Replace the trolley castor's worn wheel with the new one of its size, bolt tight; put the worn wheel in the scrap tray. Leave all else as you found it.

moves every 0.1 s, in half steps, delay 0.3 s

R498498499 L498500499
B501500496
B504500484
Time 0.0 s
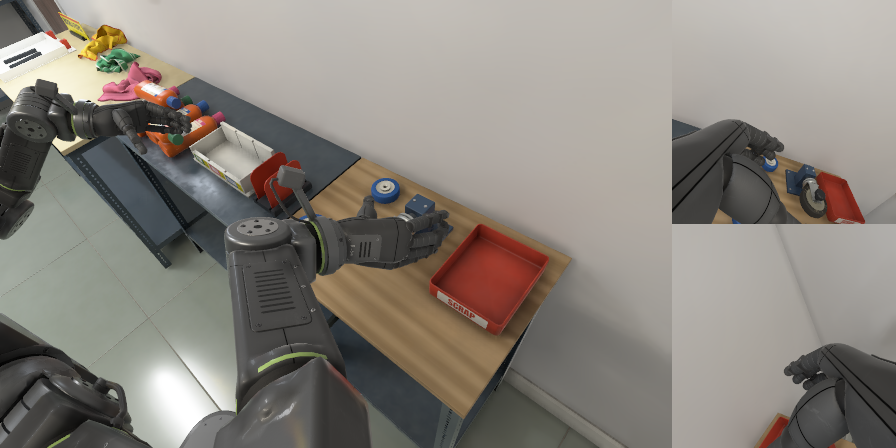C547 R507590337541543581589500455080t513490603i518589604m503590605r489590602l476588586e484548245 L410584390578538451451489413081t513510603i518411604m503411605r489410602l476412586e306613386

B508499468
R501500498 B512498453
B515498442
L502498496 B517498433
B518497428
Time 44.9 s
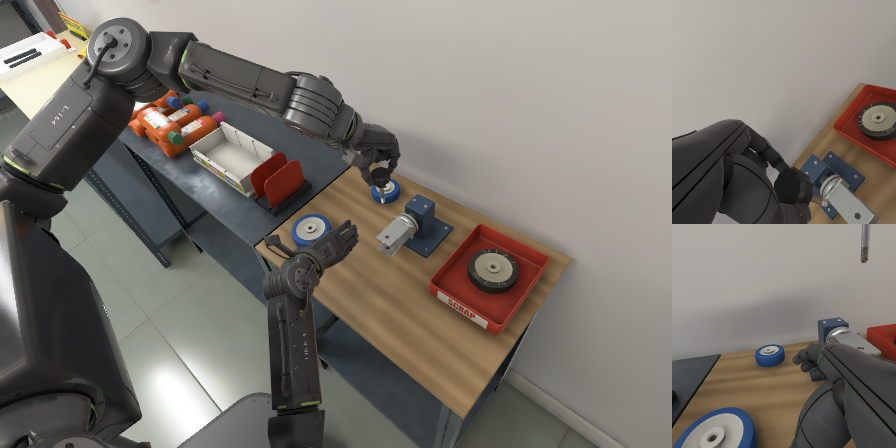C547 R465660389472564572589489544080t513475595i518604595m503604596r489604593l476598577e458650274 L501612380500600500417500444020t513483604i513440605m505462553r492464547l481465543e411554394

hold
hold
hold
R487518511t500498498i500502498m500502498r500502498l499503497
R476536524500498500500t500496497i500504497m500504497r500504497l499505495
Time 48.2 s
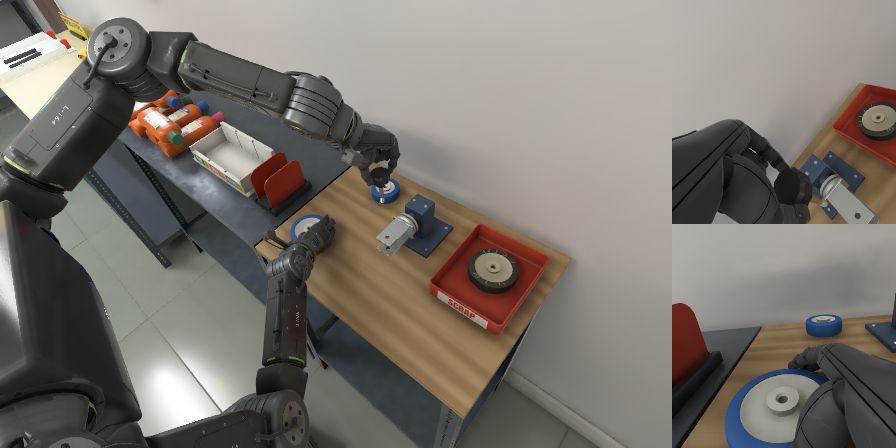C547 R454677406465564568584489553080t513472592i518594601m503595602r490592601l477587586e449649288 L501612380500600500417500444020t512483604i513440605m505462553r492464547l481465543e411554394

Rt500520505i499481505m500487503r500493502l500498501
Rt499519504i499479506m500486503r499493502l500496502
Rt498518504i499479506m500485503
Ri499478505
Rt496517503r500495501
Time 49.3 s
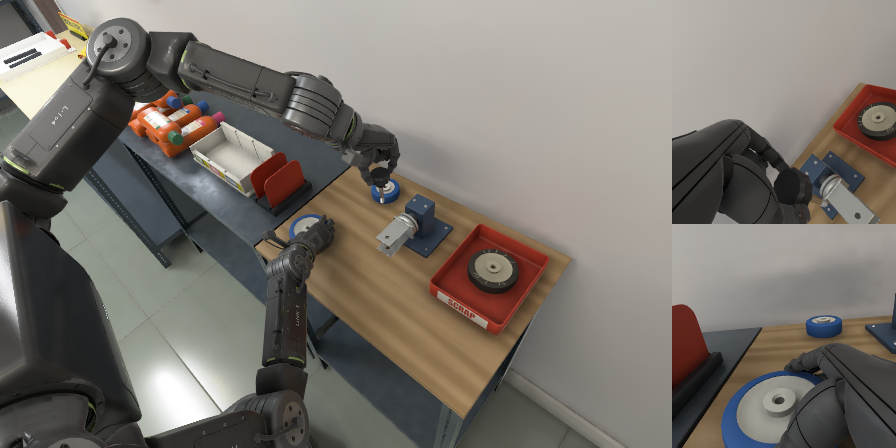C547 R454676406465564568584489553080t514486601i519591604m503592605r489588603l477584588e449649288 L501612380500600500417500444020t512483604i513440605m505462553r492464547l481465543e411554394

R528430438502526501500
R539454412502538501500
R548476394502546501500t498514503r503493502e463538424
R552488387502550501500e455536422
R557492387504552500500e455530427
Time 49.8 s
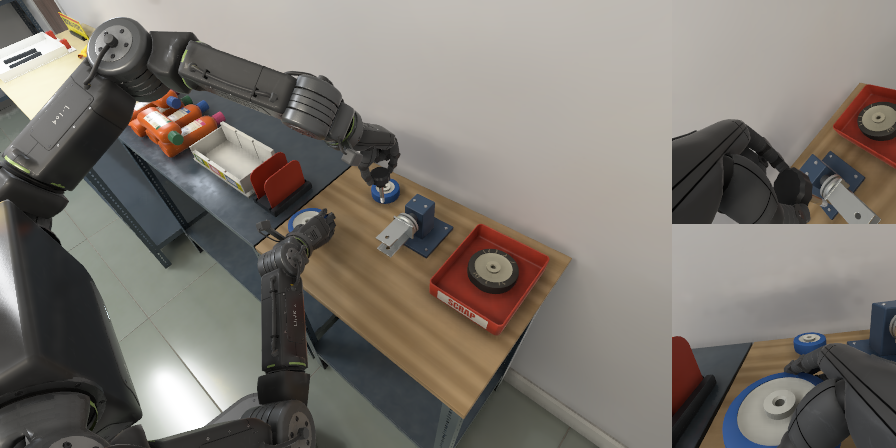C547 R458664399473564572590490543080t512485601i519590604m503591605r488588602l477584588e451651282 L501612380500600500417500444020t512483604i513440605m505462553r492464547l481465543e411554394

R559494391503552499500e459522436
R565494405503552499500t499514503i497478504m501485501r502494501e483510450
R573496421502550501500e501504469
R577496443503546499500e506500489
R577498461503542499500e503500506
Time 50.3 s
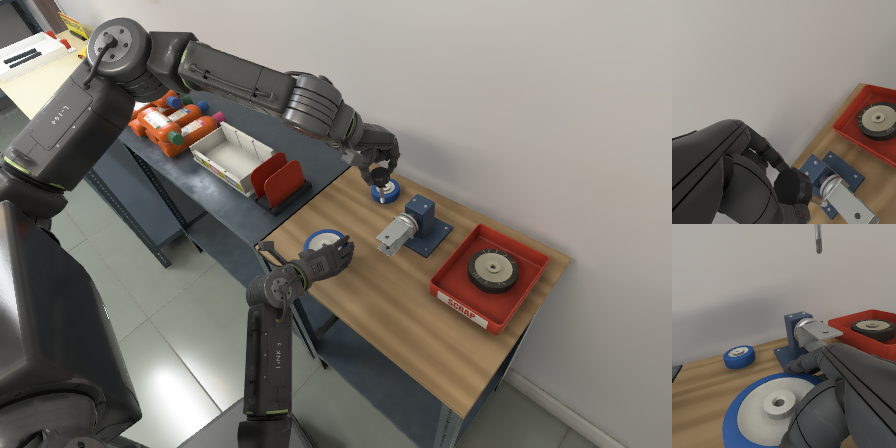C547 R470662377499562578599490509080t512485601i519590604m503591605r489588603l477584588e443657267 L501612380500600500417500444020t512483604i513440605m505462553r492464547l481465543e411554394

R569498475503536499500t499514503r503492502
R558498485502528501500
R539498491500518500500
hold
hold
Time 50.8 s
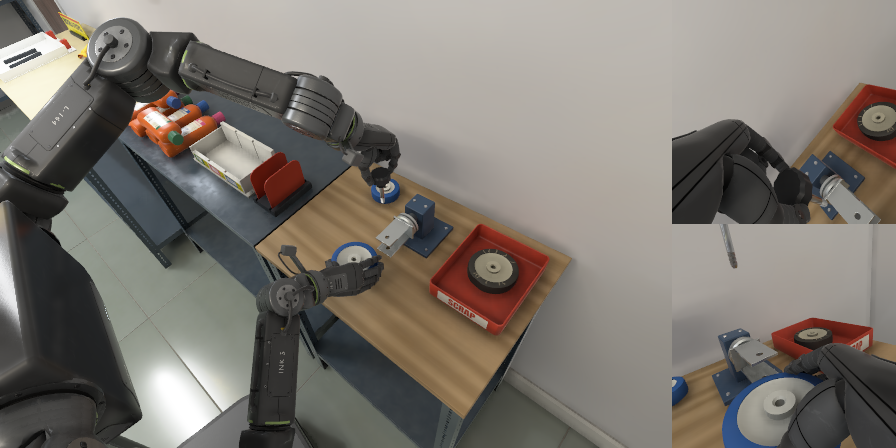C547 R485662369520561577598490483080t512485601i518590604m503591605r489587603l477584588e443657266 L501612380500600500417500444020t512483604i513440605m505462553r492464547l481465543e411554394

Rt499514503i497477504m501484501
hold
hold
R504496497499500497500
R510492498501500494500 Lt502486497
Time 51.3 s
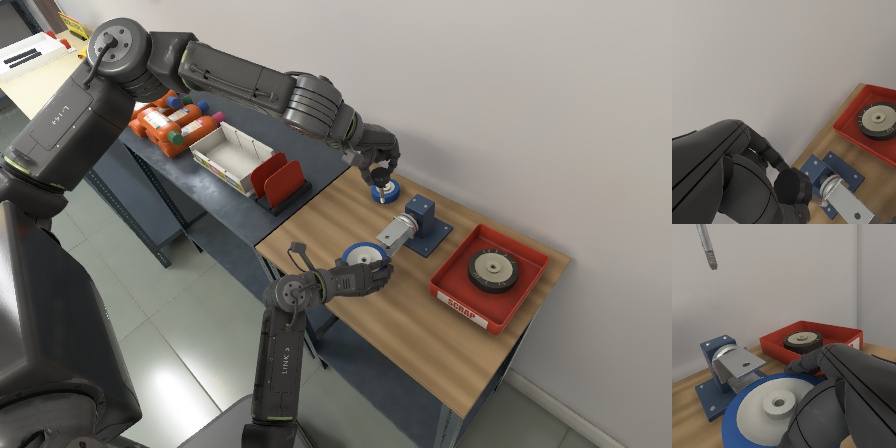C547 R489662368524561575597490477080t513484600i518589604m503590605r489587604l477584588e443657268 L501612380500600500417500444020t512483604i513440605m505462553r492464547l481465543e411554394

R518492505
R525494517
R527496526
R528498528
R518498521
R510496512
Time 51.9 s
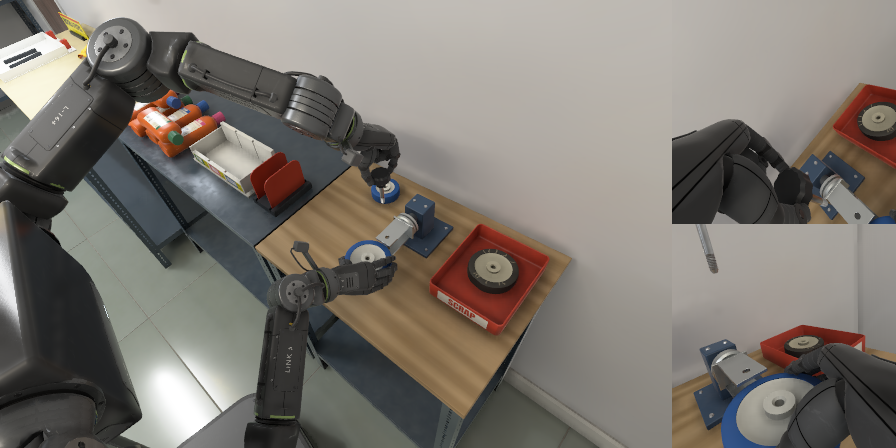C547 R492661370526560576597488477080t514484600i517589604m503590605r489586604l477584588e445656270 L501612380500600500417500444020t513483604i513440605m505462553r492464547l481465543e411554394

Rt497515503m502485501
hold
hold
hold
R498498499498500499500
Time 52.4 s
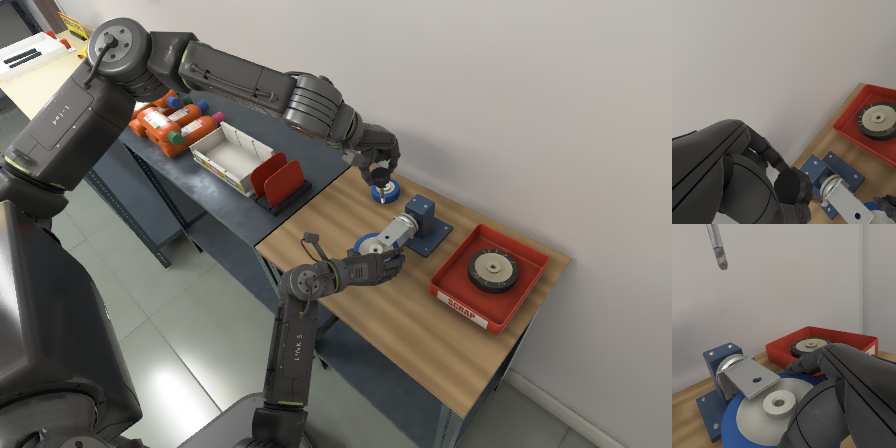C547 R495661373526560576597488477080t513485600i517589604m503590605r489587604l477584588e446655273 L501612380500600500417500444020t513483604i513440605m505462553r492464547l481465543e411554394

R500498500
R501498503496500498500
R503498506
R505496507
hold
R504496502
R502500501
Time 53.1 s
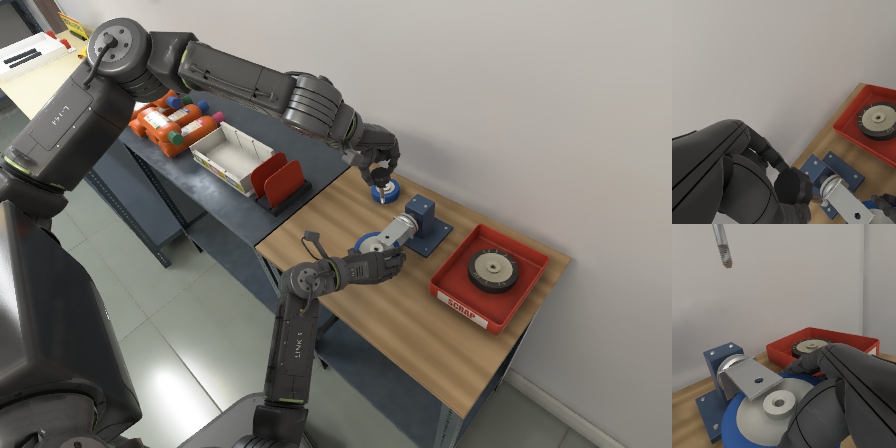C547 R496661374526561575596486477080t513484600i517589604m503590605r489586604l477584588e447655274 L501612380500600500417500444020t513483604i513440605m505462553r492464547l481465543e411554394

R502500501
R501500503
R503498504
R506496505e511492508
R507496508e513492509
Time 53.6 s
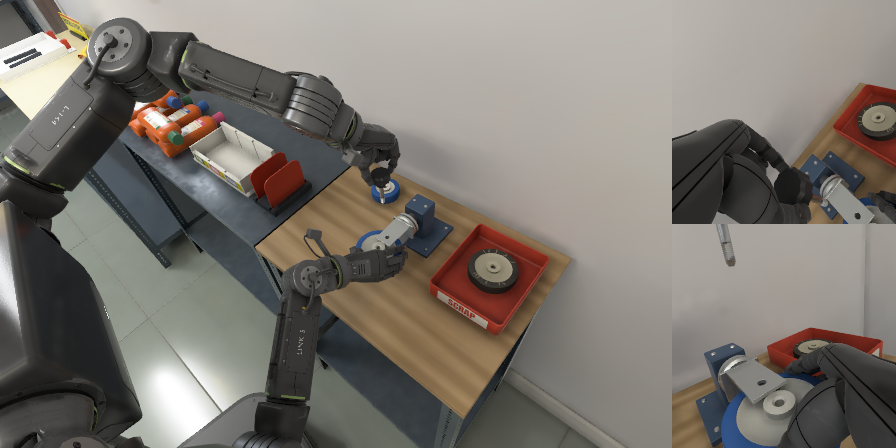C547 R497661375526561575596486477080t513484600i517589604m503590605r489586604l477584588e447655275 L501612380500600500417500444020t513483604i513440605m505462553r492464547l481465543e411554394

R509496509
R509496509
R509498509
R509498509
R509496509
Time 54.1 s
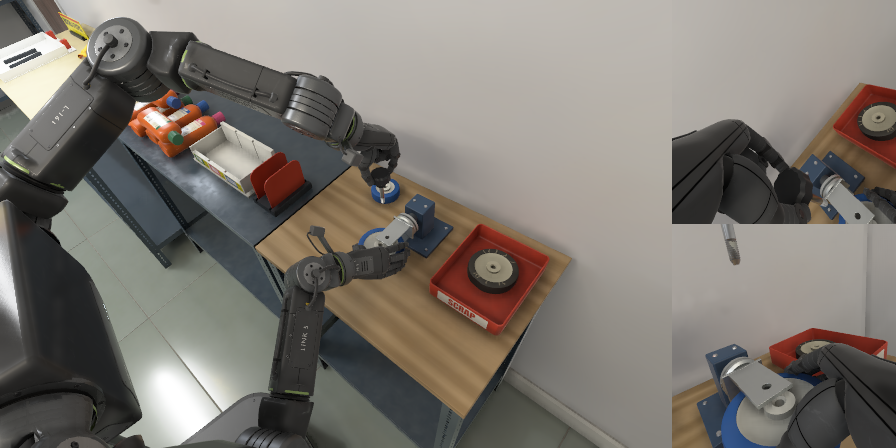C547 R499661377526561575596486477080t513484600i517589604m503590605r489587604l477584588e449653277 L501612380500600500417500444020t513483604i513440605m505462553r492464547l481465543e411554394

R509496509
R509496509i498477504m502485502r502495501
R505498507
Lt500486497
hold
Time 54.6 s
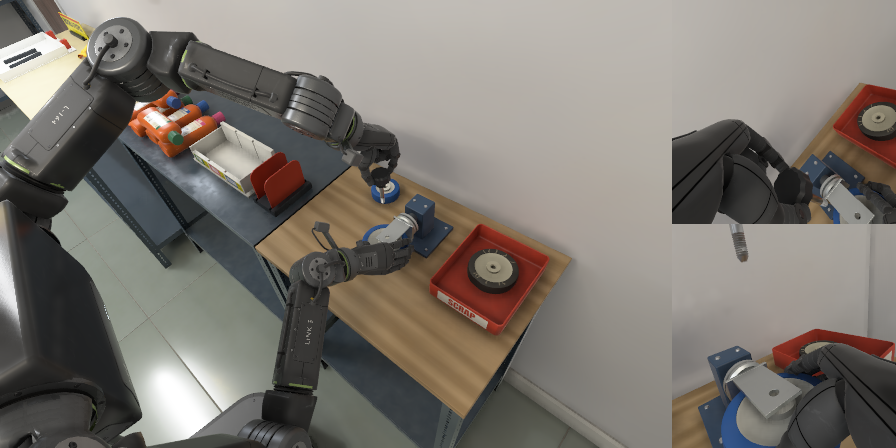C547 R501661379526561575596486477080t513485600i518589604m503590606r489586604l477584588e450652279 L501612380500600500417500444020t513483604i513440605m505462553r492464547l481465543e411554394

hold
Rt497515504i498478504m502486501l500499501
Rt498508503i499490503m501493501r501498500l500500501
Rt501500500i500501500m500501500r499500500
Rt501500499r500501500l500501499
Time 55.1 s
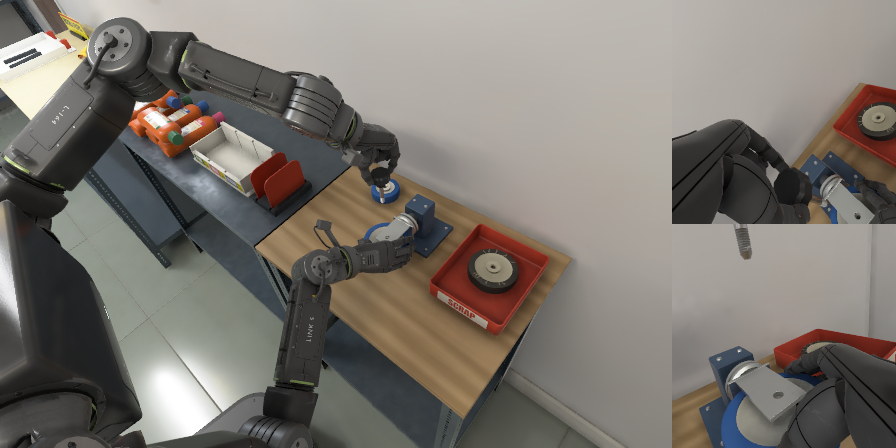C547 R501661380526561575596486477080t513484600i518589604m503590606r490586604l477584588e450652280 L501612380500600500417500444020t512483604i513440605m505462553r492464547l481465543e411554394

Rt500499499i499501499m500501499r500501499l500504498
Rt498499499i499503498m500502498r501502499
Rt500498499i500504498m500503498r501504498l500505497
Rt504492495i500513491m500511493r501512493l499512491
Rt500487489i500520485m500511492r500514491l498515488
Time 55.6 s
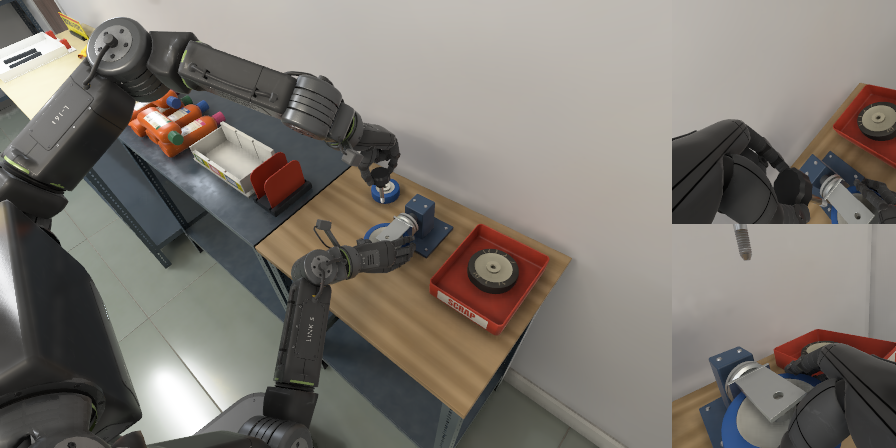C547 R501661380526561575596486477080t512482599i518591604m503592605r489589603l477585587e450652280 L501612380500600500417500444020t512483604i513440605m505462553r492464547l481465543e411554394

Ri500514489m500511492l498512490
Rt498496495i500505495m500507494r500509494
Ri500499500l499504495
Ri500499501
Rr500501499
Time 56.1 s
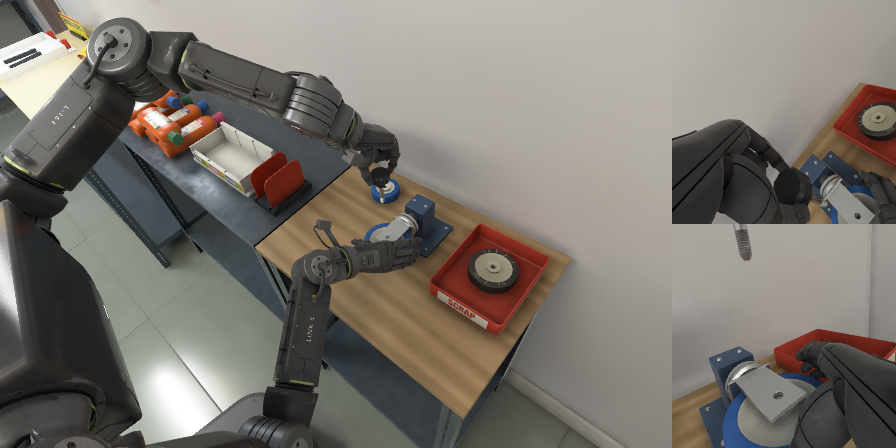C547 R501661380526561575596486477080t513469589i518608591m503607595r490605593l476600576e450652280 L501612380500600500417500444020t512483604i513440605m505462553r492464547l481465543e411554394

hold
L498502499
L498510499500496500500
L498520499500490500500
L498530499500484500500
R498498487t500501502 L499540497500478500500
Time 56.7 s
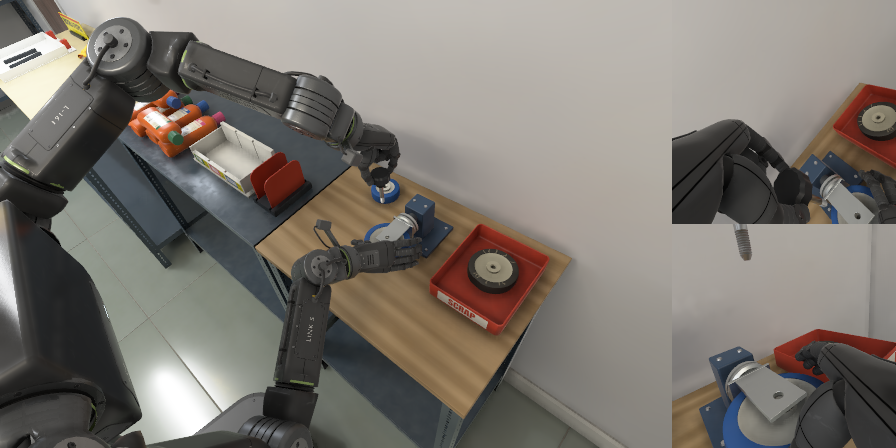C547 R501661380526561575596486477080t513469589i518607592m503608593r490608590l475603572e450652280 L501612380500600500417500444020t512483604i513440605m505462553r492464547l481465543e411554394

R494498472t500502502 L499550497500472500500
R488496449t500502502 L499558497501470498500
R483494428502500501500 L499560497501468498500
R480490413504498502500e498516413 L498558499501470498500e529528479
R480486404507494504500 L498552499500472500500e527524478
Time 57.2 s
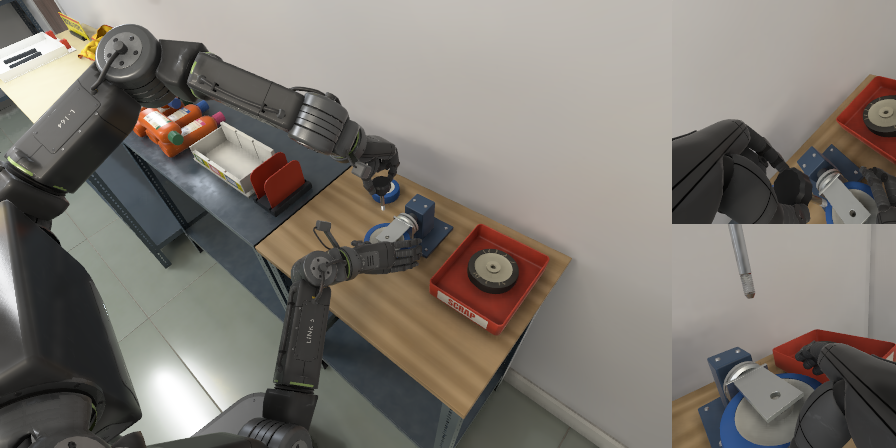C547 R501661378526561575596486477080t513470591i518607592m503608593r490608590l475603572e450653277 L501620380500600500426500433020t512483604i513440605m505462553r492464547l481465543e415558392

R483484403511492506500 L498546499500474500500
R486484407513490505500 L499540497500478500500t502485497
R487486417512490504500 L498534499500482500500
R488488428510492503500 L496528498500486500500
R491490448507494504500 L497518501500490500500
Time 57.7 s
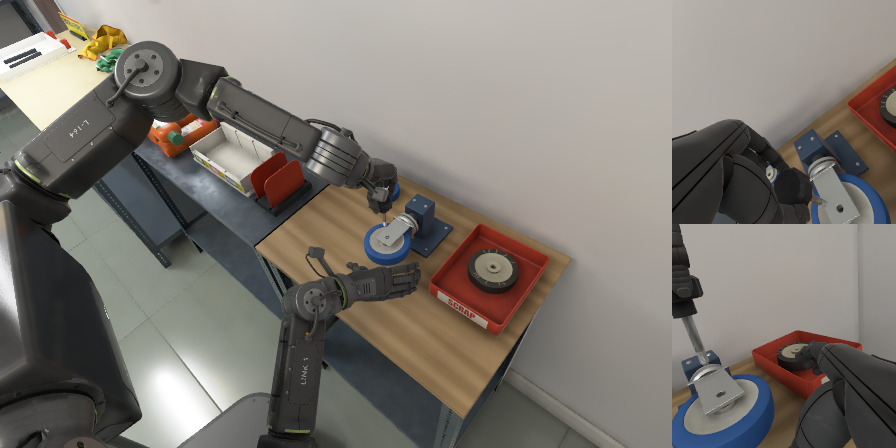C547 R498659362523559577597489479080t513471591i518607592m503608593r490608590l475603572e449656261 L501630380500600500439500420020t512483604i513440605m505462553r492464547l481465543e420562389

hold
hold
hold
hold
hold
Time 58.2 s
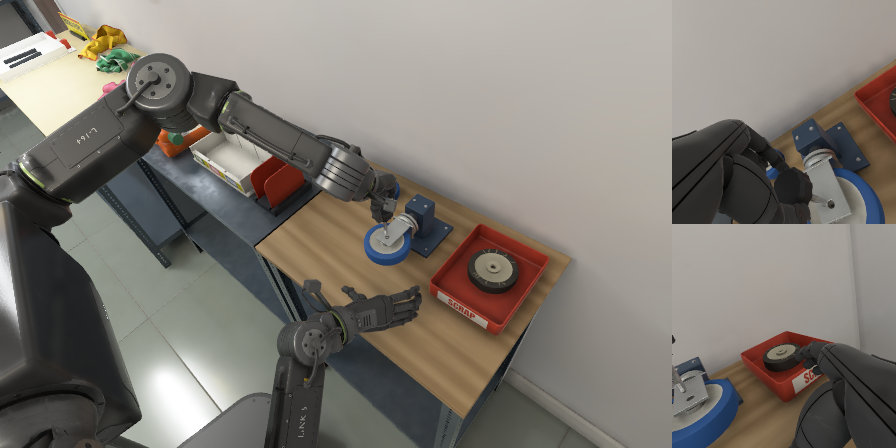C547 R496657349518555582598493484080t513471591i518607592m503608593r490608590l475603572e449655245 L501636380500600500448500415020t513483604i513440605m505462553r492464547l481465543e422565387

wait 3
R497500501 L498500499
L499504497
L502508496
L501510498501500503500
L501512498
L498514499
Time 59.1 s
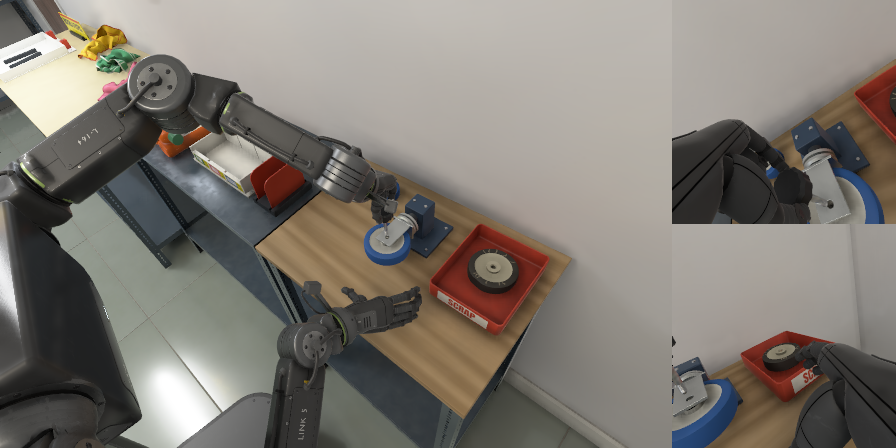C547 R496657348517555582598493484080t513471591i518607592m503608593r490608590l475603572e448655245 L502637380500600500448500415020t513483604i513440605m505462553r492464547l481465543e423566386

L498514499
L497514501
L497514501
L497514501
L498514499
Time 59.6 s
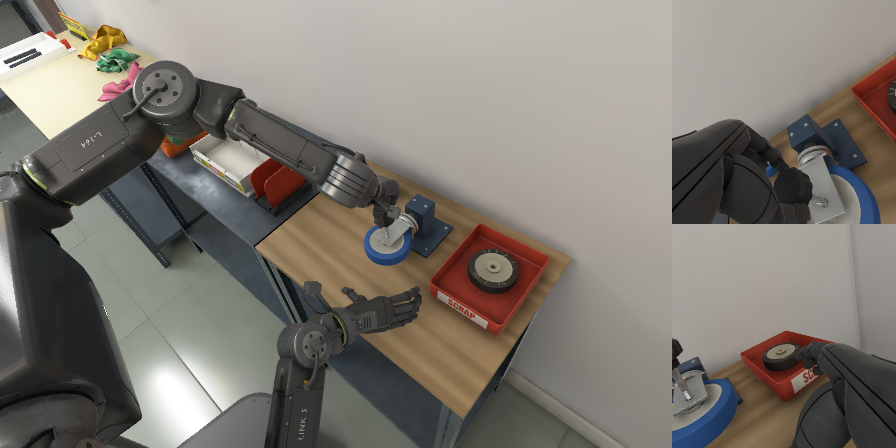C547 R496657348517555582598493484080t513471591i518607592m503608593r490608590l475603572e448655245 L502640379498600500448499415020t513483604i513440605m505462553r492464547l481465543e424568386

L498512499
L497514501
L497516501
L497514501
L498514499
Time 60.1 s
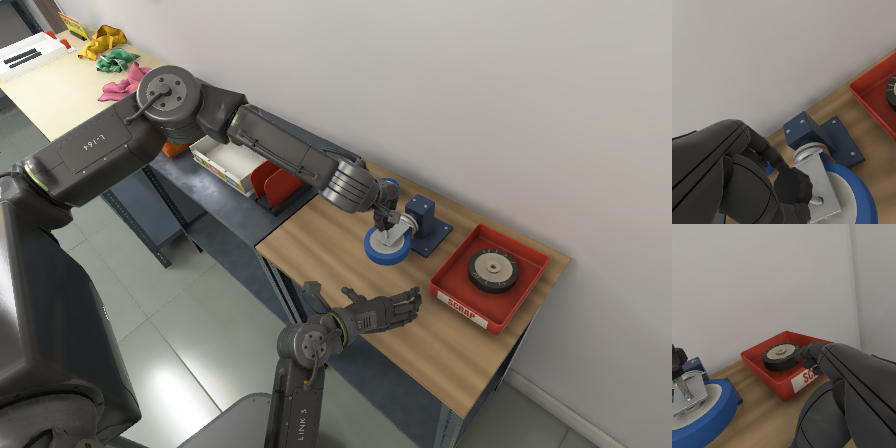C547 R496657348517555582598493484080t513471591i518607592m503608593r490608590l475603572e448655245 L502643380498600500448500415020t513483604i513440605m505462553r492464547l481465543e424570386

L498514499
L498514499
L498516499
L497516501
L497516501
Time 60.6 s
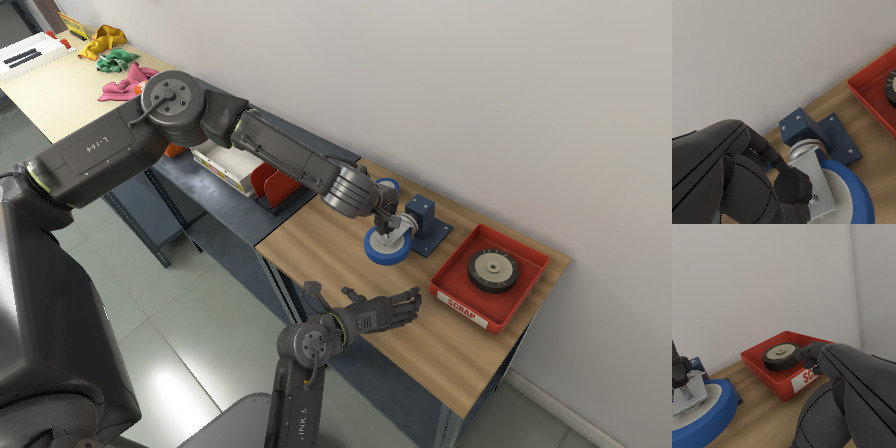C547 R496657348517555582598493484080t513471591i518607592m503608593r490608590l475603572e448655245 L502645380498600500448500415020t513483604i513440605m505462553r492464547l481465543e425572385

L496512500499500497500e504504497
L496512500
L494508499500500496500
hold
hold
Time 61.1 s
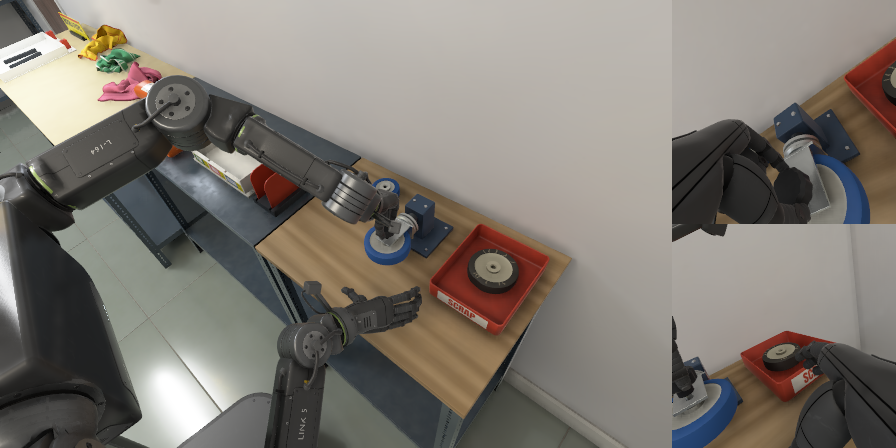C547 R496657349517555582598493484080t513471591i518607592m503608593r490608590l475603572e448655245 L502649380499600500448500415020t513483604i513440605m505462553r492464547l481465543e425573385

hold
L497500501500502500500t500487497
L496500500500514500500e489510517
L493500501500534500500e476518537
L493502501500566500500e457528561
L495502502500596500500
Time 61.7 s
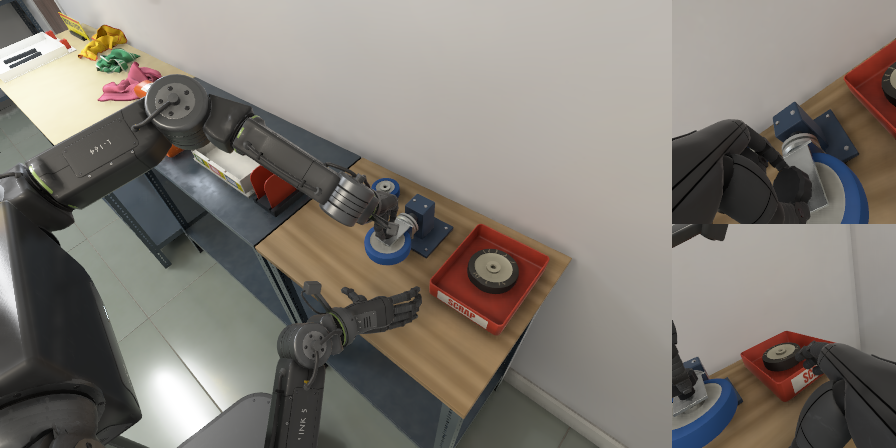C547 R496657348517555582598493484080t513471591i518607592m503608593r490608590l475603572e448655245 L502649380500600500447500415019t513482604i513439605m505462553r492464547l481465543e425573386

L495502502500616500500
L495502502500624500500
L496502500500622500500e458510541
L496502500500616500500
L497500501499612497500
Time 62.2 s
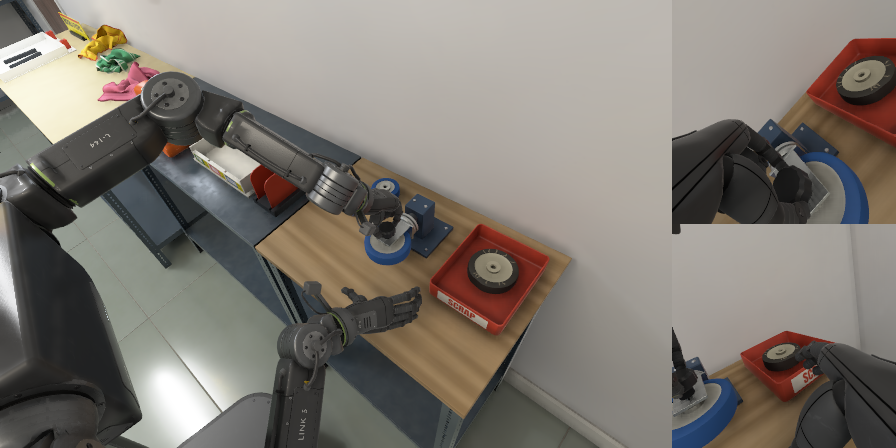C547 R496657348517555582598493484080t513471591i518607592m503608593r490608590l475603572e449655245 L502650380500600500415500447019t514481604i513439605m505462553r492464547l481465543e417576396

L497500501499610497500t499489498
L499500502499614497500
L499502502498620499500
L497502501496608498500
L496502498495572497500
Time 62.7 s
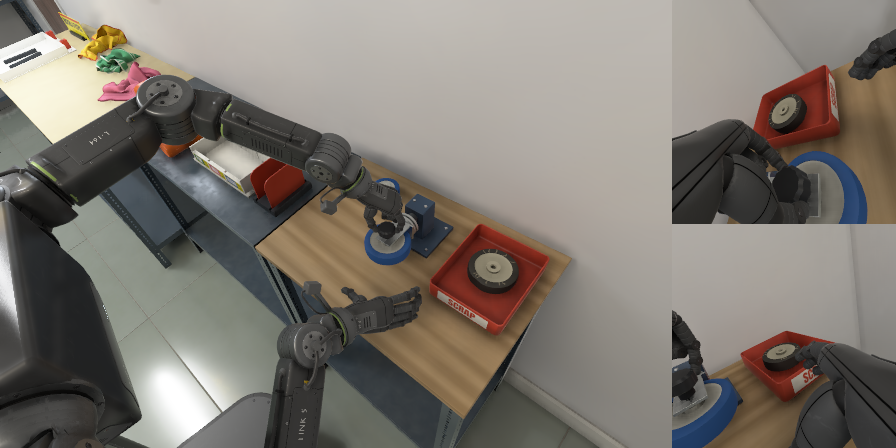C547 R496657348517555582598493484080t513471591i518607592m503608593r490608590l475603572e448655245 L501650380499600501405499533019t513481604i512438605m505462553r492464547l481465543e411586402

hold
L496500500498514499500
hold
hold
hold
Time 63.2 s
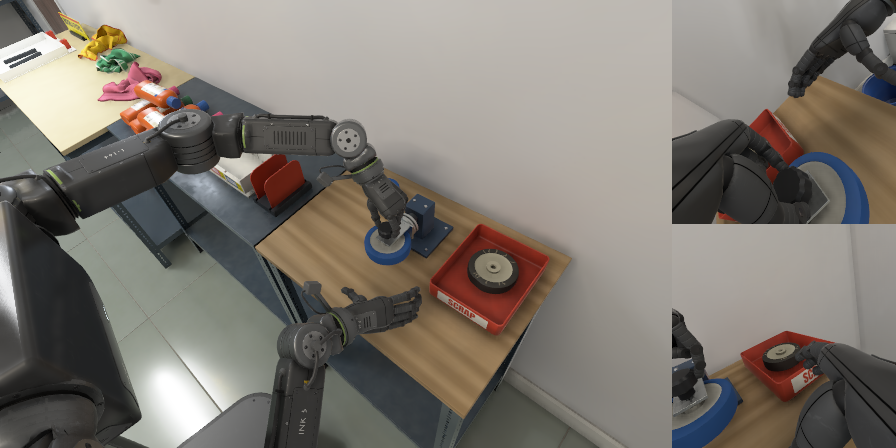C547 R496657349517555582598493484080t513471591i518607592m503608593r490608590l475603572e448655245 L502650380500600500436500577019t513482604i513439605m505462553r492464547l481465543e416595397

Lt500490498i502511498
Lt500496499i501504499
Lt500501500i500499500
Lt500501500
L496500498t500502500i500499500
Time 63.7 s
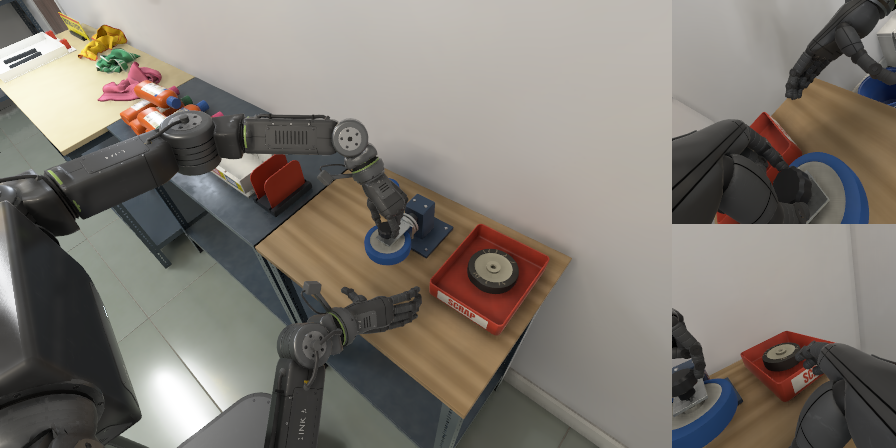C547 R496657348517555582598493484080t513471591i518607592m503608593r490608590l475603572e448655245 L501650380500600500438500578020t513482604i513438605m505462553r492464547l481465543e416595396

Lt500503500i500498500
Lt500506500i500495500m500500501r500500501l500500501
Lt500507500i500494500m500501504r500501503l500501503
Lt500505500i500496500m500502506r500503504l500501502
Lm500501506r500502505l501502504
Lm500500505r500501503l500500503
L492498507r500500502
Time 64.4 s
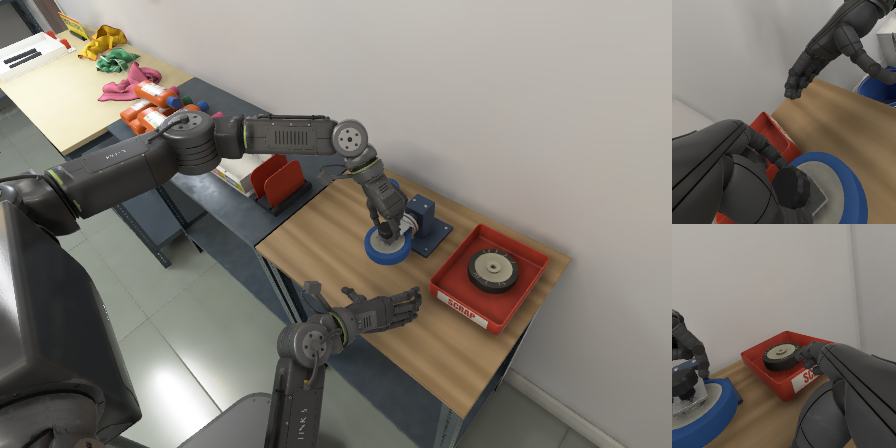C547 R496657349517555582598493484080t513471591i518607592m503608593r490608590l475603572e448655245 L501650380500600500438500578030t513490604i513431605m505463555r492465549l481465545e416595396

L484496514500498500500m500500502r500500502l500500501
L469496511500490500500r500500503l501501502
L456496502500480500500l501501502e448484547
L447498502500472500500e440476554
L445498510500468500500i500505500
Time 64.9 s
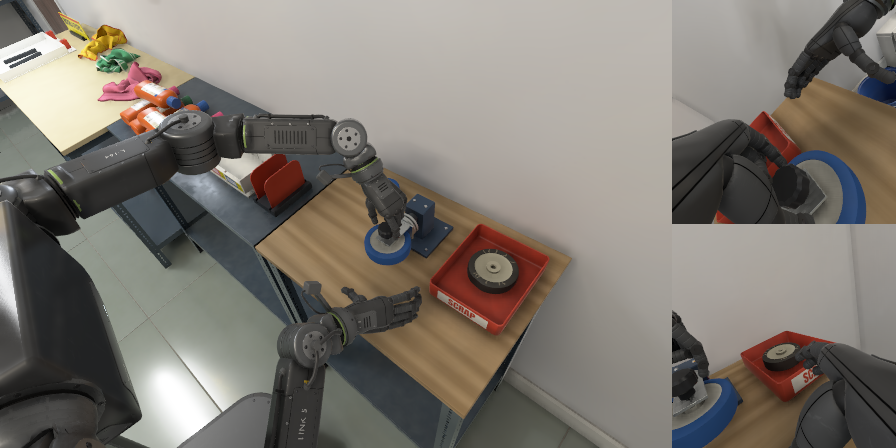C547 R496657348517555582598493484080t513471591i518607592m503608593r490608590l475603572e448655245 L501650381500600500438500578032t513491604i513431605m505463562r492466553l481466548e415595397

L458500525500466500500i501508500
L473500538500466500500i500510500
L497500541498464499500i499511500
L518500539500464500500
L536500521500466500500
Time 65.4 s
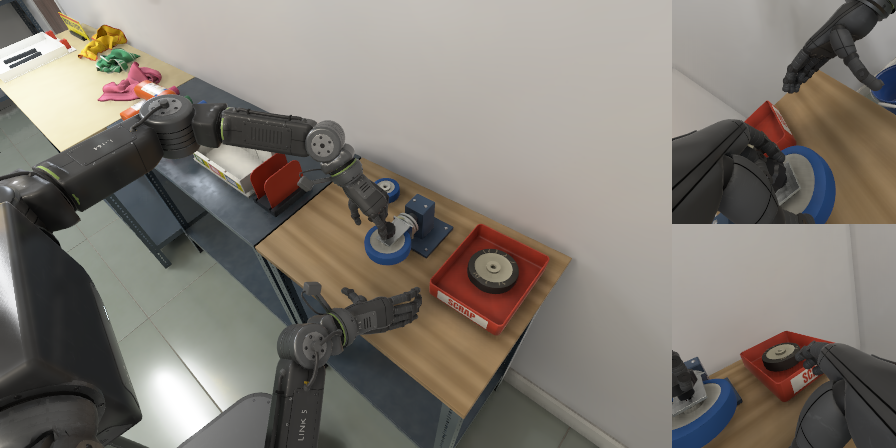C547 R496657348517554582598493484080t513471591i518607592m503608593r490608590l475603572e449655245 L491649382500600500424500564035t513491604i515425605m505463562r492466555l482467550e403590408

L544500498500468500500i497498500
L538498475500472500500i497494500
L529498457501474498500i498491501
L511498445500478500500i499488501e523464487
L493498435500482500500i499487501e514458491
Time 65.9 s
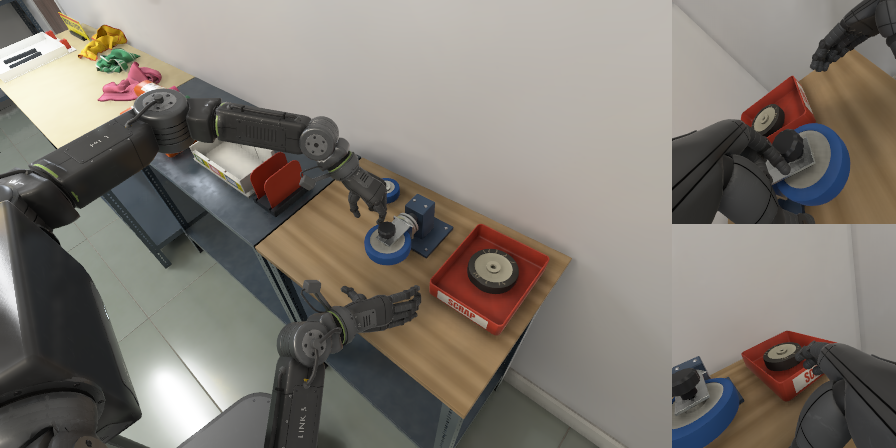C547 R496657349517555582598493484080t513471591i518607592m503608593r490608590l475603572e449655245 L495650388500600500412500547027t513491604i513441604m505463562r492466555l482467550e403589408

L471498442500484500500i501493500e496462503
L455498461500486500500i502500500e483468511
L449498489500486500500i502504500e473474517
L452500513500488500500i501506500e470478518
L467500533500488500500i500508500e473492517
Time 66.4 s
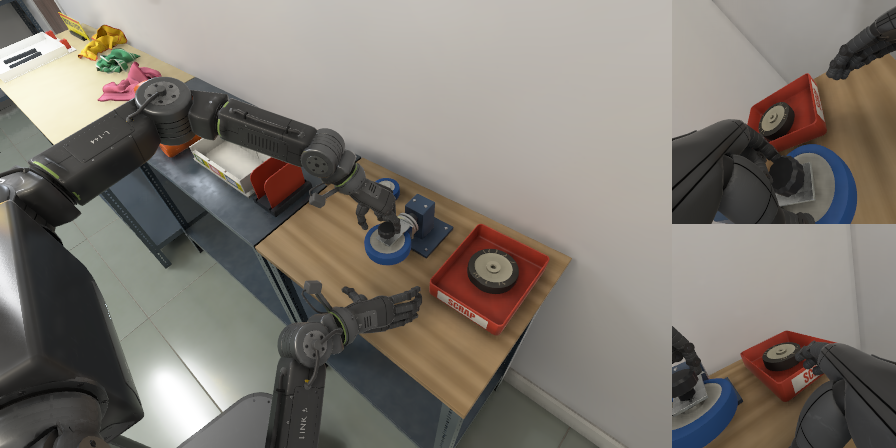C547 R496657348517554582598493484080t513471591i518607592m503608593r490608590l475603572e448655245 L497650378500600500405500531035t513491604i511423605m505463562r492466555l482467550e406581406

L483500545500490500500i499511500e480496512
L504500549500490500500i497511500e495508504
L524502549502490501500i495506500
L539502525502490501500i496499500
L546502502502492501500i497496500
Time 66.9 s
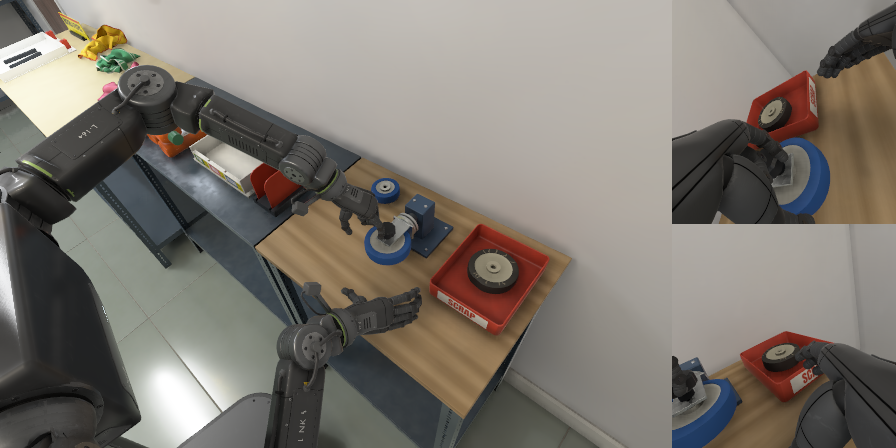C547 R496657348517554582598493484080t513471591i518607592m503608593r490608590l475603572e449655245 L489649381501600500403501524031t513491604i516433605m505463562r492466555l482467550e401578409

L542500477500492500500i498493501
L530498459500494500500i499490501
L513498446500494500500i499490500
L493498440500496500500i501494500
L471498451500496500500e501480498
